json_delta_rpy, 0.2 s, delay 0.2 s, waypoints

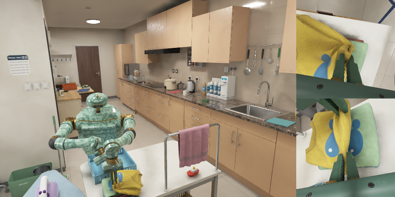R 600 126 116, 41 47 -78, 36 -87 -34, 7. L 710 158 119, 8 2 -100, 27 -96 0, 7. Base. Camera 1682 281 824, -97 9 -22, 10 99 -3

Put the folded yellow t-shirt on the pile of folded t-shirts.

{"right": {"position": {"x": 1.9, "y": -19.5, "z": -7.5}, "rotation": {"roll": 1.7, "pitch": -0.5, "yaw": 3.3}}, "left": {"position": {"x": 0.0, "y": -13.3, "z": -5.4}, "rotation": {"roll": 2.6, "pitch": -1.0, "yaw": 3.1}, "grip": 0.04}, "base": {"forward": 0.1, "left": -0.7, "turn_left": 0.0}}
